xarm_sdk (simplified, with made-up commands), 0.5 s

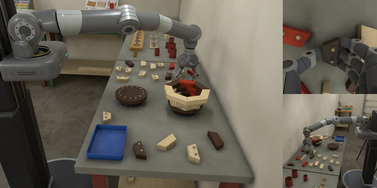R 794 215 28, 0 0 -100, -100 9 0, 37, tips 0 -31 176, 30 29 178, 0 29 178, -30 29 178. Base. Camera 394 -934 610, 11 86 -49, 99 -11 3
arm.set_servo_cartesian([793.9, 215.4, 28.5, 180.0, -0.1, -95.2])
arm.set_gripper_position(206)
arm.move_thumb(0.0, -30.9, 175.9)
arm.move_index(30.3, 29.3, 177.7)
arm.move_middle(0.0, 29.3, 177.7)
arm.move_ring(-30.3, 29.3, 177.7)
base.move(0.0, 0.0, 0.0)

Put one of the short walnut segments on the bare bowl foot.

arm.set_servo_cartesian([792.9, 215.2, 32.1, 180.0, -0.1, -95.2])
arm.set_gripper_position(94)
arm.move_thumb(0.0, -22.1, 174.1)
arm.move_index(30.3, 25.7, 177.8)
arm.move_middle(0.0, 25.7, 177.8)
arm.move_ring(-30.3, 25.8, 177.8)
